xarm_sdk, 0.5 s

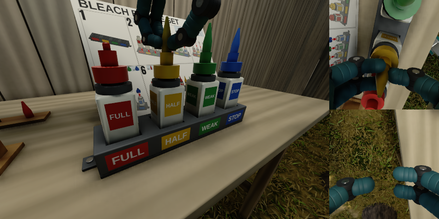R 359 -319 174, 1 1 -100, 94 34 1, 20, tips 0 -19 129, 12 18 131, -12 18 131. L 376 -4 153, 3 6 -100, -77 -64 -6, 2, tips 0 12 128, 12 -7 129, -12 -9 129. Base. Head 0 25. Camera 188 0 147, 91 0 -41, 0 -100 0
right.set_servo_cartesian([358.6, -319.3, 173.9, 179.6, -0.4, 110.0])
right.set_gripper_position(136)
right.move_thumb(0.0, -19.3, 129.5)
right.move_index(11.5, 17.9, 130.9)
right.move_middle(-11.5, 18.2, 130.8)
left.set_servo_cartesian([376.2, -4.0, 153.2, -176.3, 1.4, -50.3])
left.set_gripper_position(16)
left.move_thumb(0.0, 11.7, 128.4)
left.move_index(11.5, -6.6, 128.7)
left.move_middle(-11.5, -8.9, 128.8)
base.move(0.0, 0.0, 0.0)
head.move(0.0, 24.5)

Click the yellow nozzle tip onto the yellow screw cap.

right.set_servo_cartesian([359.2, -319.4, 174.2, 179.5, -0.4, 110.0])
right.move_thumb(0.0, -19.2, 129.5)
right.move_index(11.5, 18.0, 130.8)
right.move_middle(-11.5, 18.3, 130.7)
left.set_servo_cartesian([376.5, -3.7, 159.6, -176.4, 1.7, -50.3])
left.set_gripper_position(0)
left.move_thumb(0.0, 3.4, 124.3)
left.move_index(11.5, -0.9, 126.5)
left.move_middle(-11.5, -2.1, 127.0)
